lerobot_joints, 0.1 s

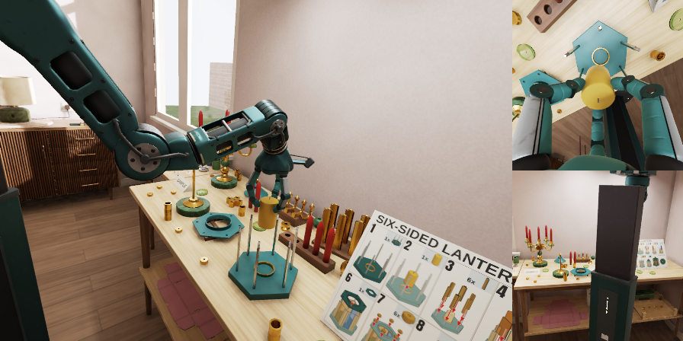R joints -34 26 86 24 -80 145, 465 310 233, 0 0 -100, -31 -95 0, 44, tips 0 -29 152, 26 15 152, -26 15 152. Torso joints 836. Base. Camera 489 -341 544, -10 94 -33, 99 14 9
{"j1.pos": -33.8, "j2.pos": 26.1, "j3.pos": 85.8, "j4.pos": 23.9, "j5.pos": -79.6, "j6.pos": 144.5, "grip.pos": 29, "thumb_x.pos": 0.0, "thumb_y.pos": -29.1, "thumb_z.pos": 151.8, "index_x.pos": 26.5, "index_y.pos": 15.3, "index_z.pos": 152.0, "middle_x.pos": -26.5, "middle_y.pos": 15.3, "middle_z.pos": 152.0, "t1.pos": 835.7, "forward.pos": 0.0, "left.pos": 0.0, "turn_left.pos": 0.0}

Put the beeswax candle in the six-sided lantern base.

{"j1.pos": -35.0, "j2.pos": 23.0, "j3.pos": 79.9, "j4.pos": 13.9, "j5.pos": -65.2, "j6.pos": 158.6, "grip.pos": 19, "thumb_x.pos": 0.0, "thumb_y.pos": -14.3, "thumb_z.pos": 146.1, "index_x.pos": 5.4, "index_y.pos": 6.3, "index_z.pos": 143.0, "middle_x.pos": -5.5, "middle_y.pos": 5.3, "middle_z.pos": 143.1, "t1.pos": 835.8, "forward.pos": 0.0, "left.pos": 0.0, "turn_left.pos": 0.0}
